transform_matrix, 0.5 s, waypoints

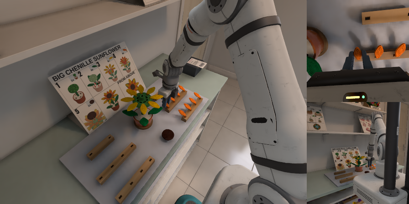R 521 -270 56, 6 0 -100, 3 -100 0, 22. Base. Camera 218 222 644, 43 -55 -71, -78 -63 2
matrix: 0.998 0.028 0.061 0.521 0.028 -1.000 0.004 -0.270 0.061 -0.002 -0.998 0.056; gripper: 0.022
base: 0.000 0.000 0.000

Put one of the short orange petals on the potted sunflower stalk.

matrix: 0.982 -0.157 0.105 0.532 -0.157 -0.988 -0.015 -0.252 0.106 -0.002 -0.994 0.218; gripper: 0.000
